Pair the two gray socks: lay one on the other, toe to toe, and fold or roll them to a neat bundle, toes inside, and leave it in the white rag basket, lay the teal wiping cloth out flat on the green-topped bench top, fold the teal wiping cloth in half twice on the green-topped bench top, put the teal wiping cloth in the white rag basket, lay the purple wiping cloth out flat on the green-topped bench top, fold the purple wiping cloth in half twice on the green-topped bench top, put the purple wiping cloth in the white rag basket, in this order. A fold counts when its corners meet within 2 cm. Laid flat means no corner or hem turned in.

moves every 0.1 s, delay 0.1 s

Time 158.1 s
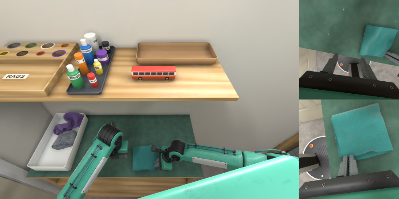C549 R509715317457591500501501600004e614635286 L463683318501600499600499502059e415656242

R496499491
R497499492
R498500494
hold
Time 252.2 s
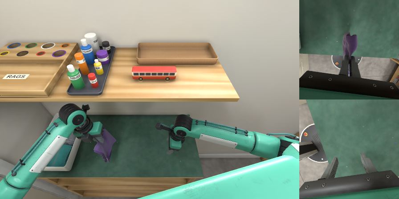C549 R526688331483598501511500599062e621625296 L441662328524597499597476498005e382638254

L436499502
L437499502
L439500502
L442499501
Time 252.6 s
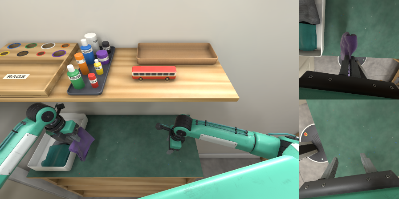C549 R526688331483598501511500599062e621625296 L413662330524597499597476498005e369630246

L448499500
L454500499500499501500
L459502499500499502500
L465505499500500504500
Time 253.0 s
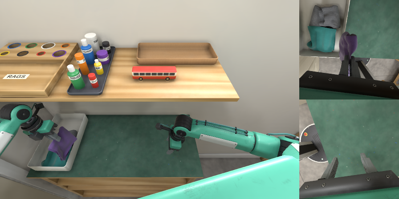C549 R526688331483598501511500599062e621625296 L391662331524597500597476499005e361623241

L471509499500500506500
L478513499500500507500
L486518498500500507500
L494522498500500507500
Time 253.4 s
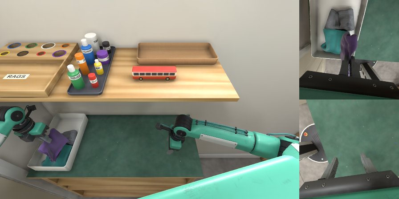C549 R526688331483598501511500599062e621625296 L379668331516599499599484498005e358620239

L502525499500500505500
L506527499500500503500
L505527499
L502525498501500499500e511514499
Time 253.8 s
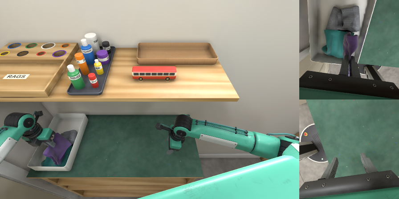C549 R526688331483598501511500599062e621625296 L379679331510600499600490499005e360623239

L495523498501500497500e510512499
L489521498500500496500e506507501
L484519499500500496500
L482519499500500496500
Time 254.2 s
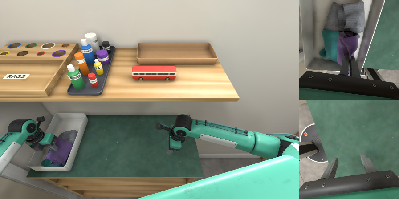C549 R526688331483598501511500599062e621624296 L376690331515599499599485499005e364627238

L482518499500500496500
L482517499500500497500
L481517498501500497500
L481517498501500497500
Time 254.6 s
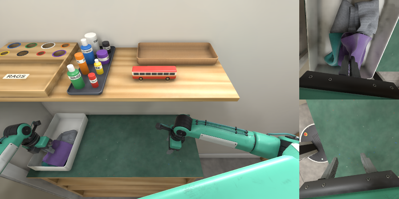C549 R526688331483598501511500599062e621625296 L368698331521598499598479498005e365628240

L484514498500500498500
L488510499500500499500
L493506500
L497502500500500500530
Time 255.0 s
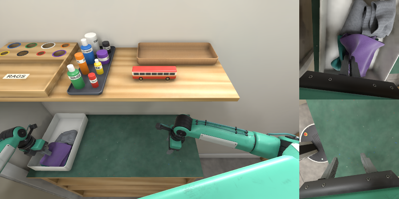C549 R526688331483598501511500599062e621625296 L361704331524597499597476498005e366628242

hold
hold
hold
L500499498
L500498499
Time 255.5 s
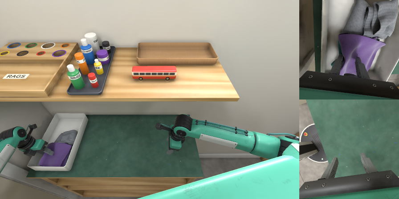C549 R526688331483598501511500599062e621625296 L361705332524597499597476498035e366628243

L499495499
L497484499
L496473499
L498461499
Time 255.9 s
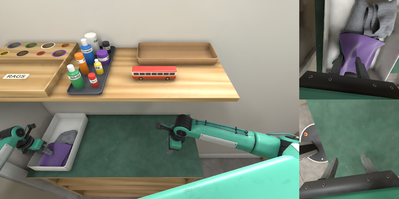C549 R526688331483598501511500599062e621624296 L360702331524597499597476498035e365627242

L503453498501500501520
L515453498503499504500
L526457499505499508540
L534463500507499511536
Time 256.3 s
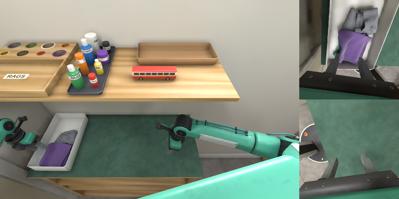C549 R526688331483599501511500599062e621625296 L362683331521598502598479498055e360622237

L537469500507499513524
L531478499506500511500
L520486500504500507500
L509493500502500503500
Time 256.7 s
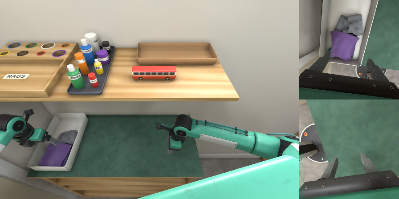C549 R526688332483598501511500599062e621625296 L375670331503599512600498498100e358621232

hold
hold
hold
hold
